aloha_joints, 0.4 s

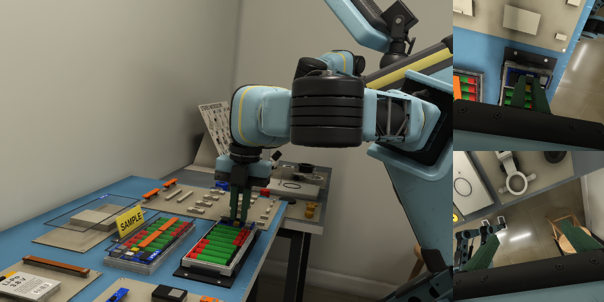R joints 133 -4 75 115 72 99 67, 305 -546 205, 0 0 -100, 0 -100 0, 110. L joints 137 75 -113 132 -92 81 -26, 380 334 44, 0 0 -100, -99 -14 0, 11. Torso joints 352. Base. Camera 80 1151 341, 38 -91 -18, -91 -40 9
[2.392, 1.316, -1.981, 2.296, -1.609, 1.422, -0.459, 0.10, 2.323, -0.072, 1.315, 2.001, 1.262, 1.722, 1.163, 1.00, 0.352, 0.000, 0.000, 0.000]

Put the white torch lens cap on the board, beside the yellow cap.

[2.384, 1.314, -1.984, 2.295, -1.617, 1.415, -0.458, 0.05, 2.322, -0.073, 1.314, 2.000, 1.262, 1.722, 1.164, 1.00, 0.352, 0.000, 0.000, 0.000]
